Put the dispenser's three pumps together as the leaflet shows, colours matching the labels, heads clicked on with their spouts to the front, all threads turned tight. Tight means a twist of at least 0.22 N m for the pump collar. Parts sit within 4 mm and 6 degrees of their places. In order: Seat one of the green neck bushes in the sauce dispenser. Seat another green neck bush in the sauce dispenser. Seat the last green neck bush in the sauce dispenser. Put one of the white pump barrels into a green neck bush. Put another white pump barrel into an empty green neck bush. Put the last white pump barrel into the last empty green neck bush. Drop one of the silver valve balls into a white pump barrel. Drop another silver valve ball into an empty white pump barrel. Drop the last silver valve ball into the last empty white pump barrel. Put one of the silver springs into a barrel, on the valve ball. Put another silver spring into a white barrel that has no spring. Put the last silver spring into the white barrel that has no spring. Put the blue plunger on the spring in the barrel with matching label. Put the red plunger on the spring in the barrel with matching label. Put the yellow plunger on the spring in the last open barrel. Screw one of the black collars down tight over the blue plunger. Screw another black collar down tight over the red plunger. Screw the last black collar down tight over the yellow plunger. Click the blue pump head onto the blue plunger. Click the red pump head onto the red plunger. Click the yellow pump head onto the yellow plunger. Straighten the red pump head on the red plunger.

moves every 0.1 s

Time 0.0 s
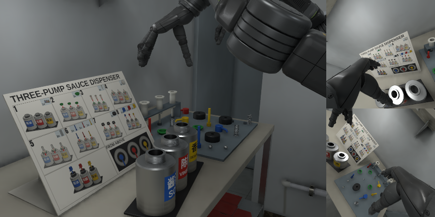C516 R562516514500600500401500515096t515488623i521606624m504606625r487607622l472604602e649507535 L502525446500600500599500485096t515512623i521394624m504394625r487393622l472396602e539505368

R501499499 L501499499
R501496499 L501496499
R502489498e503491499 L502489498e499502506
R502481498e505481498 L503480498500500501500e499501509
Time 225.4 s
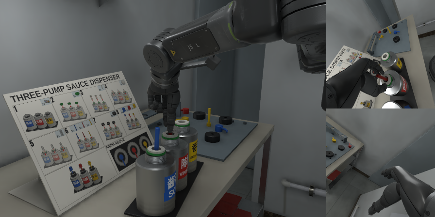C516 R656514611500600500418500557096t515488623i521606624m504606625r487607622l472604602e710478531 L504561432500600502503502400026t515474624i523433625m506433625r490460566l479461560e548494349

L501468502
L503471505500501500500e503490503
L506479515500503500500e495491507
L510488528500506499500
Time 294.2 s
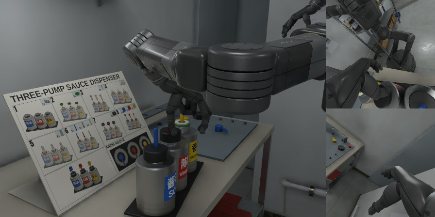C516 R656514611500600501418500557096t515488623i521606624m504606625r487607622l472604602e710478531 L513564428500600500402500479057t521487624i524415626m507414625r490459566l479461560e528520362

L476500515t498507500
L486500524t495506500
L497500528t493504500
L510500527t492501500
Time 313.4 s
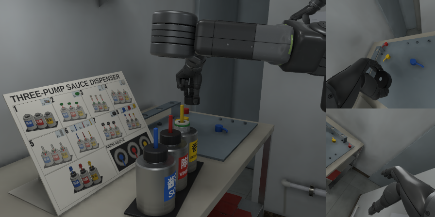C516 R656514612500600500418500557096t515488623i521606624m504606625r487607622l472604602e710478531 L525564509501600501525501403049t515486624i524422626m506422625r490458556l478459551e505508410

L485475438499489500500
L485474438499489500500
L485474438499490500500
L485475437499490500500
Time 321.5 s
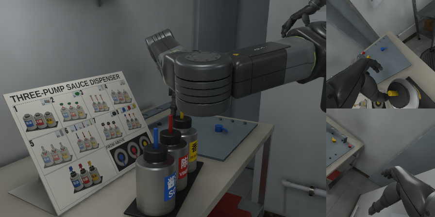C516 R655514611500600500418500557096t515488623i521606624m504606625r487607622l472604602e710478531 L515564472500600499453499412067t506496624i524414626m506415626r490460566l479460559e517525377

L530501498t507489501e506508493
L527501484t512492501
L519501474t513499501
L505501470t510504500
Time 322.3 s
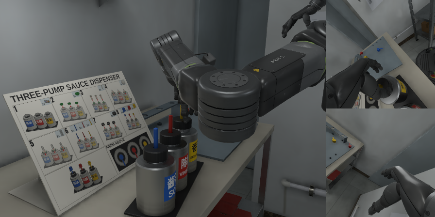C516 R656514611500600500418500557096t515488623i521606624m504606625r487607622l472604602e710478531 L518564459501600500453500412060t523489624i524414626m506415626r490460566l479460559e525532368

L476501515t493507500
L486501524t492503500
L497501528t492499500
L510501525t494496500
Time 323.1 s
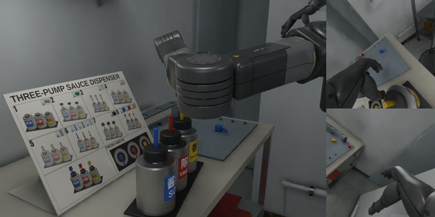C516 R655514612500600500418500557096t515488623i521606624m504606625r487607622l472604602e710478531 L521565471500600500452500412056t505486623i524414626m506415626r490460566l479460559e518526376

L518501474t515500501
L504502469t512505501
L491502472t508509501
L479501481t503512501
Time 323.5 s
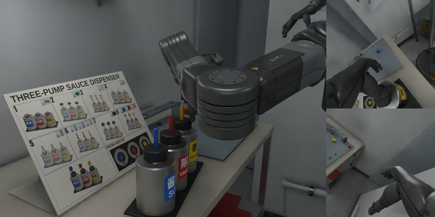C516 R656514611500600500418500557096t515488623i521606624m504606625r487607622l472604602e710478531 L522565460500600500453500412058t521487625i524414626m506415626r490460566l479460559e525532368

L472501492t499510500e501503499
L473500506t497507500e491497510
L478500517t494505500e485492516
L488500525t493502500
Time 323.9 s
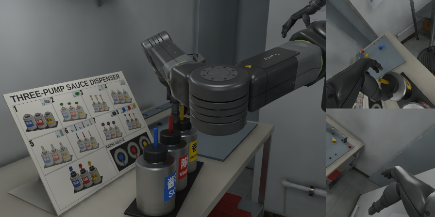C516 R656514611500600500418500557096t515488623i521606624m504606625r487607622l472604602e710478531 L512565463501600500453500412069t521498624i524414626m506415626r490460566l479460559e522531371

L500501527t492498500
L513501522t494495500
L521500514t496492500
L518500506t501489500
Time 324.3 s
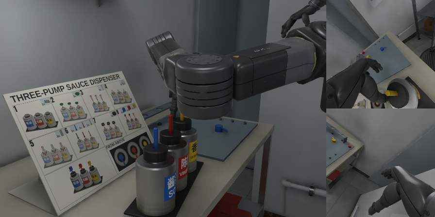C516 R655514611500600500418500557096t515488623i521606624m504606625r487607622l472604602e710478531 L515565471500600500452500412069t504499623i524414626m506415626r490460566l479460559e518526377

Lt508489501
L507499499t512491501
L505500498t513494501
Lt514498501
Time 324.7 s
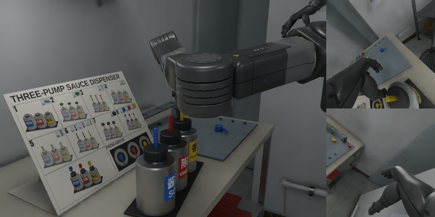C516 R656514612500600500418500557096t515488623i521606624m504606625r487607622l472604602e710478531 L517565472500600500452500412055t510485623i524414626m506415626r490460566l479460559e517526377

Lt512502501
Lt510506501
Lt508509501
Lt506511501
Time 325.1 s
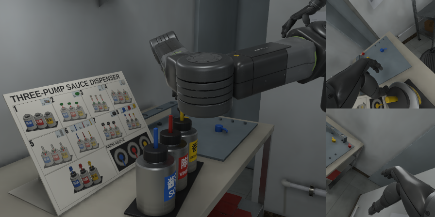C516 R656514612500600500418500557096t515488623i521606624m504606625r487607622l472604602e710478531 L517565472500600500452500412052t518482624i524414626m506415626r490460566l479460559e517526377

Lt505513501
L502500497t504515501
L501497501t503517500
L500494502t501519500
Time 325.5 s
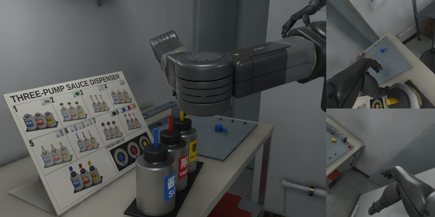C516 R656514612500600500418500557096t515488623i521606624m504606625r487607622l472604602e710478531 L518565472501600500453500412055t521485625i524414626m506415626r490460566l479460559e517526377

L500496497t499517499
L502499493t495499500
L504502494t495493500
L507504497t496492501
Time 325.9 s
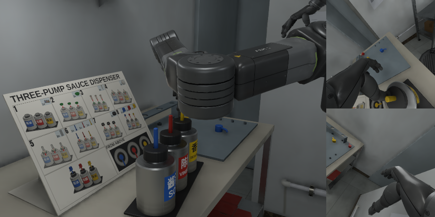C516 R656514611500600500418500557096t515488623i521606624m504606625r487607622l472604602e710478531 L518564471501600500453500412066t516496624i524414626m506415626r490460566l479460559e518526376

L514503499t498495500
L518502496
L518502487e511513488
L513502479t505495501
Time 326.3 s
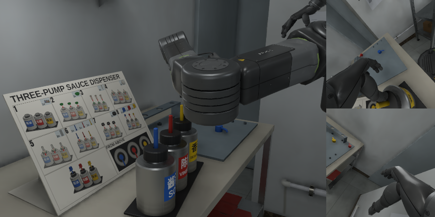C516 R656514612500600500418500557096t515488623i521606624m504606625r487607622l472604602e710478531 L523565469500600500452500412065t508494624i524414626m506415626r490460566l479460559e520528374

L503502474t509495501
L494502475500499499500t511496501
L484502481t511499501
L477503489t511502501
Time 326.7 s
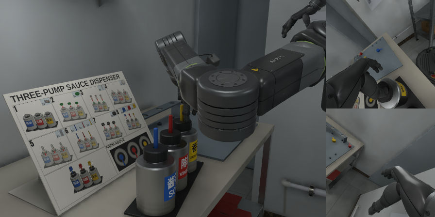C516 R656514611500600500418500557096t515488623i521606624m504606625r487607622l472604602e710478531 L519565460500600500453500412055t516484624i524414626m506415626r490460566l479460559e525532368

L475503500t508506500
L477503510t503508500e489495512
L483503520t497510500e485492517
L492503525t494510500
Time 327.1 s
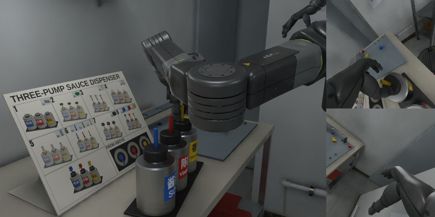C516 R656514611500600500418500557096t515488623i521606624m504606625r487607622l472604602e710478531 L512565465501600499453500412063t526492624i524414626m506415626r490460566l479460559e521530372

L504503525
L514502521t491501500
L523502513t490496500
L526502503t492494500
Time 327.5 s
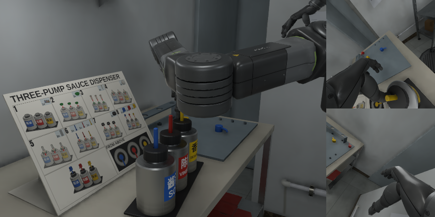C516 R656514611500600500418500557096t515488623i521606624m504606625r487607622l472604602e710478531 L517565471500600499453499412070t516500624i524414626m506415626r490460566l479460559e517526377

L525502492t496492500
L521502483t500491501e515515481
L512502476t504491501e519520479
L503502473t511494502e520518479
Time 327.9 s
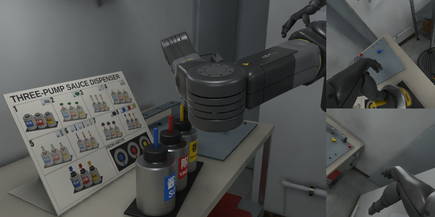C516 R656514612500600500418500557096t515488623i521606624m504606625r487607622l472604602e710478531 L524565465499600500453499412059t504488623i524414626m506415626r490460566l479460559e521530372

L491503475t514497502
L483504481t513502501
L477504489t514510501
L475504499t511517501
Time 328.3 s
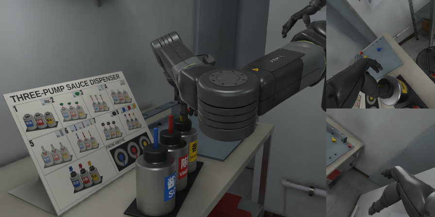C516 R656514612500600500418500557096t515488623i521606624m504606625r487607622l472604602e710478531 L518565460500600500453500412049t517478623i524414626m506415626r490460566l479460559e525533368

L479504511t506517501
L485503517t500516501
L492500514t496514501
L496497503t491512500e499503502
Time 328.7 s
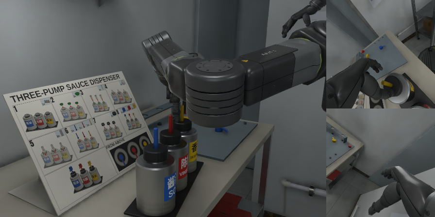C516 R656514611500600500418500557096t515488623i521606624m504606625r487607622l472604602e710478531 L512565465500600499453499412067t524497625i524414626m506415626r490460566l479460559e520529373

L502497483t492506500e512514488
L505499471t492496500e520518480
L505506477t493493500
L503511491t496492500
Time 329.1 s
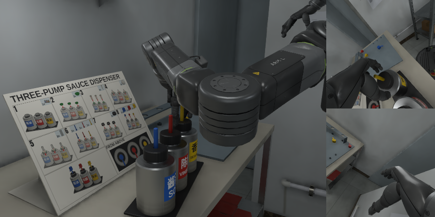C516 R656513611500600501418500557096t515488623i521606624m504606625r487607622l472604602e709478531 L513566457501600500453500412065t515495624i524414626m506415626r490460566l479460559e526534368

L501512500
L500510502t500498500
L500505501
L501501500
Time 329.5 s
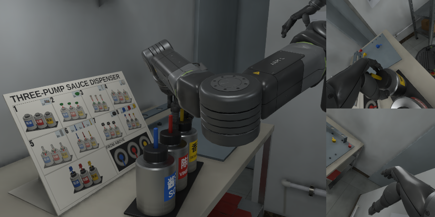C516 R656514611500600500418500557096t515488623i521606624m504606625r487607622l472604602e710478531 L513570457501600500453500412062t515492624i524414626m506415626r490460566l479460559e527534367

hold
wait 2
Lt500499500m500501500
L501498500500501500500t500495500i500504500m500505500
L501498500500503500500
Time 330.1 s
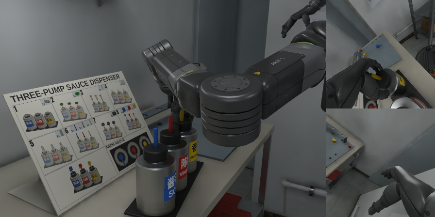C516 R656514611500600500418500557096t515488623i521606624m504606625r487607622l472604602e710478531 L513570457501600500453500412062t515491624i524414626m506415626r490460566l479460559e527534367

L500498500500507500500t500495500i500504500m500505500
L500499500500515500500t500496500i500505500m500505500
L500499500500524500500t500496500i500505500m500500499e486493515
L501500500500532500500t500496500i500501500
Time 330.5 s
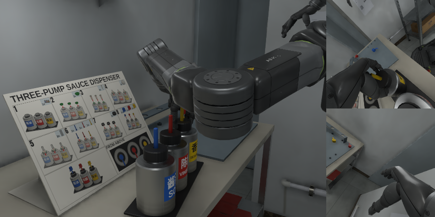C516 R656514611500600500418500557096t515488623i521606624m504606625r487607622l472604602e710478531 L513570457501600500436500423051t515486625i524420626m506419626r490460566l479460559e523532370

L501500500500538500500i500501499m501504499
L500500500500541500500t499491499i499504499m500507499r500500497l500500498
L500499500500542500500t499486498i499507499m500509499
L501499500500543500500t498486498r500500497l501500497
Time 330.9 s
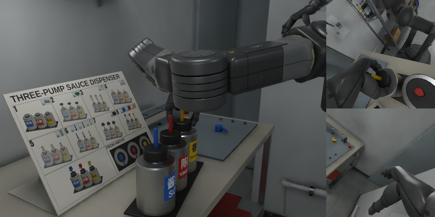C516 R656514611500600500418500557096t515488623i521606624m504606625r487607622l472604602e710478531 L513570457501600500405500467049t518484625i523420625m505420625r490460564l478460558e514523381

L501499500500540500500i500508500m501509499r500500497
L501499500500526500500t494486498m501508499r500500497l501499498
L501499500500511500500t491486497r500500497l500500498
L501499500500503500500t488486497r500500497l500500498
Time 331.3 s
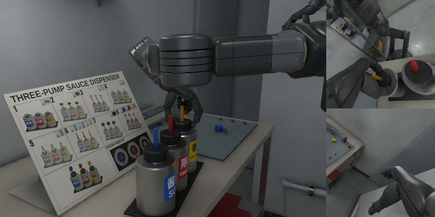C516 R656514612500600500418500557096t515488623i521606624m504606625r487607622l472604602e710478531 L513570457501600499400501504048t522484625i523421626m505421625r490460561l479460555e510517390

hold
Lt487486497i500506499r500499497l500499498
Lt494493499i500503499m501504499r500500499l500500499
Lt501500500i499500500m500501500r500500501l500500501
Lt501501500i500499500m500499500
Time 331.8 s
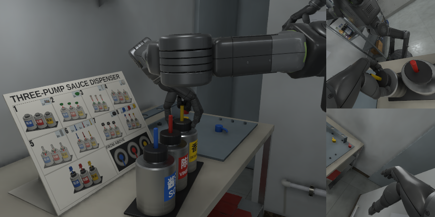C516 R656514611500600500418500557096t515488623i521606624m504606625r487607622l472604602e710478531 L513570457501600499400501504049t522485624i524421625m505421625r491460558l479460553e510517390

Lt500502500i500498500m500498500
Lt498502500i500498500m500497500
Lt499502500i500497500m500497500
Lt496506500i500494500m501495500r500500502l500500502
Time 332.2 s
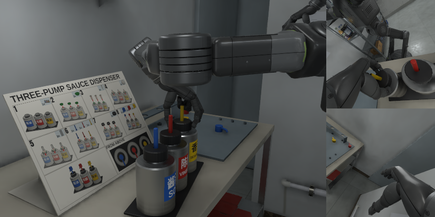C516 R656514611500600500418500557096t515488623i521606624m504606625r487607622l472604602e710478531 L513570457501600500400501505054t522487624i523418625m505418626r491460560l478460554e510517390

Lt495506500i500495500r500499503l500501504
Lt494504500m501497500r500500504
Lr499499503l501501503
Lr500500502
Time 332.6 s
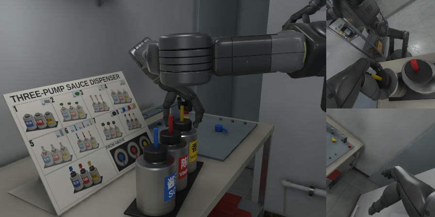C516 R656514611500600500418500557096t515488623i521606624m504606625r487607622l472604602e710478531 L513570457501600499400501505064t516493624i523414625m506414625r490459564l479461558e510517390

Lt499500500r500500502
Lt499500500l500500501
hold
hold
Lr500500501
hold
L501499499
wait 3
L501487499t500495500i500505500m500505500
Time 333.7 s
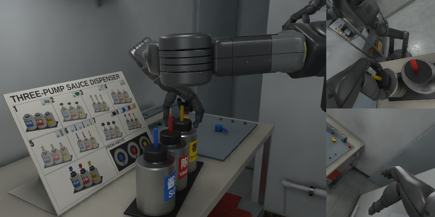C516 R656514611500600500418500557096t515488623i521606624m504606625r487607622l472604602e710478531 L513570457501600499400501505064t515493624i523414625m506414625r490460566l479461560e510517390

L502476500
L504474504500499500500t500495500m500505500
L507481509500497500500t500496500i500505500m500505500
L513491522500494500500t500496500
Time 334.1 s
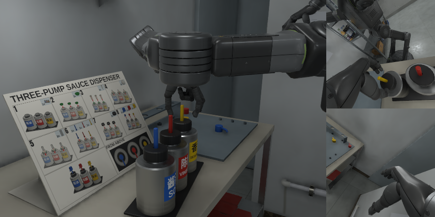C516 R656514611500600500418500557096t515488623i521606624m504606625r487607622l472604602e710478531 L514562458501600500400501504054t515488624i523418625m506419626r490460566l479461560e510516391

L520500535500490500500t499500500i500501500m500501500
L527509546500486500500t500495499i500502499m500503499r500500499l500500499
L530515552501484500500t500499500i500501500m500501500r499500500l501500500
L532519555501484500500t500497500i500502500m500502500l500500499
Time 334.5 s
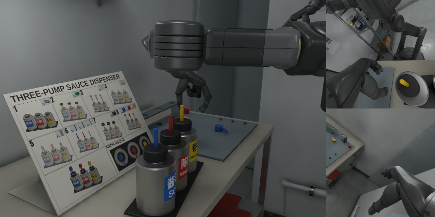C516 R656514612500600500418500557096t515488623i521606624m504606625r487607622l472604602e710478531 L524564475501600499401501486046t515484624i523422625m506423625r490460566l479461559e507511401

L532520556501483500500t500500501m501499500l500500501
L532520555501483500500
L532520555501483501500m500499500
L532519555501483501500
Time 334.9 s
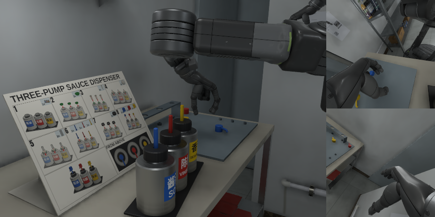C516 R656514612500600500418500557096t515488623i521606624m504606625r487607622l472604602e710478531 L536573498500600499407500464046t515484625i523423625m507423625r490460566l478461560e505506419

L532519555501483500500
L531520555502483500500e508495552
L530521554502484501500e512495554
L528523549501485501500e515497552
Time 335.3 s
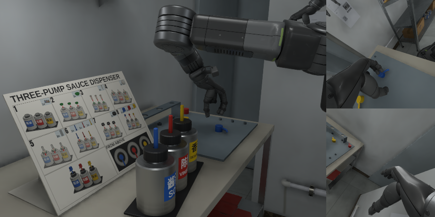C516 R656514612500600500418500557096t515488623i521606624m504606625r487607622l472604602e710478531 L548581521500600500418500443046t515484625i523423625m506422625r490460566l478461560e508505440

L525525542501487500500
L516524527501491500500
L507520513
L502512503
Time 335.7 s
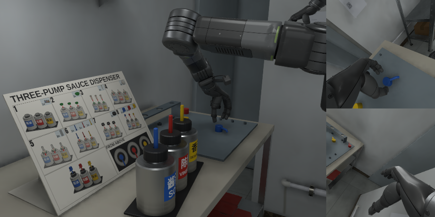C516 R656514612500600500418500557096t515488623i521606624m504606625r487607622l472604602e710478531 L556591533500600499425500433046t515484625i523423625m506422625r490460566l478461560e513507454

hold
hold
hold
hold
hold
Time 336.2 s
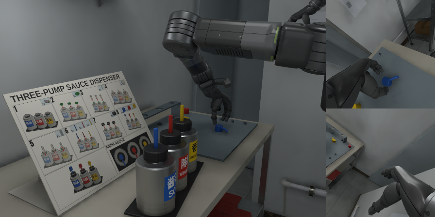C516 R656514612500600500418500557096t515488623i521606624m504606625r487607622l472604602e710478531 L556592533500600500426500433046t515484625i523423625m506422625r490460566l478461560e513508454

L499499499
hold
L499499499
hold
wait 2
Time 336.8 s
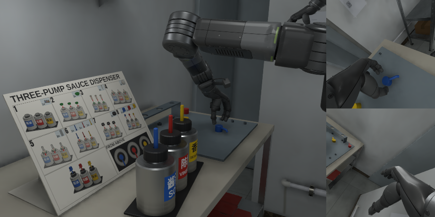C516 R656514612500600500418500557096t515488623i521606624m504606625r487607622l472604602e710478531 L555592533500600500426500433046t515484625i523423625m506422625r490460566l478461560e513508454

L499506498500499500500
L498513498
L498517499
L500514500
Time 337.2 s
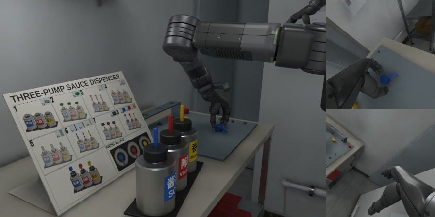C516 R656514612500600500418500557096t515488623i521606624m504606625r487607622l472604602e710478531 L555597533500600500426500433046t515484625i523423625m506422625r490460566l478461560e513511455

L500508499
L501502499
hold
hold
hold
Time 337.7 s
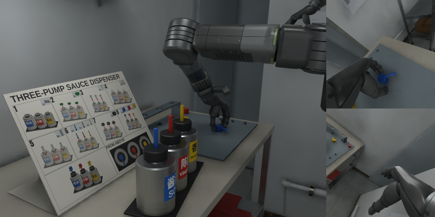C516 R656514612500600500418500557096t515488623i521606624m504606625r487607622l472604602e710478531 L555599533500600500426500433046t515484625i523423625m506422625r490460566l478461560e513512455

L500499499t500496499i500503500m500503500
Lt500494499i500505500m500505500
Lm500505500
Lt500496500i500505500m500505500
Lt500497500i500505500m500505500
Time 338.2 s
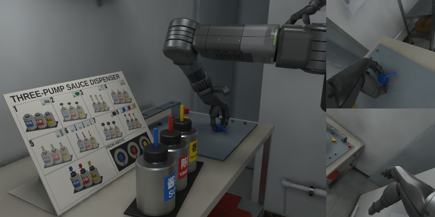C516 R656514612500600500418500557096t515488623i521606624m504606625r487607622l472604602e710478531 L555599533500600500426500433035t515478624i523428625m506428625r490460566l478461560e513512455

Lt500497500i500505500m500505500
Lt500497500i500505500m500505500
Lt499497500i500505500m500505500
Lt499497500i500505500m500505500
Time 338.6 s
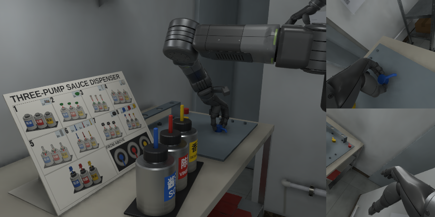C516 R656514612500600500418500557096t515488623i521606624m504606625r487607622l472604602e710478531 L555599533500600500426500433026t515475624i524434626m506434625r490460566l478461560e513512455

Lt500501500i501500500m500505500
Lt501496499i500502499m500501499l500500499
Lt501489498i499504499m500503498r501500498l501500498
Lt501483496i499507498m500505497r501500497l501500497
